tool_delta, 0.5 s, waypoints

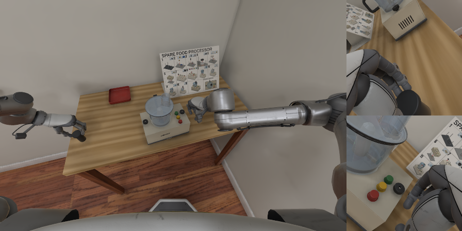R 103 532 411, 0 100 0, -48 0 88, 15, tips 16 29 122, 18 73 124, 7 47 80, -11 44 71. L -495 593 348, 2 100 0, -91 1 -41, 40, tips 14 -21 134, 25 -76 135, 7 -77 135, -11 -47 60. Base. Head 0 52. Camera 686, 0 79 62, 100 0 0

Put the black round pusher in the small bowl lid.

R500500500500500500499t500500500i500500500m500500500r500500500 L536336391500499500485t500490499i500503499m500505499r500500500
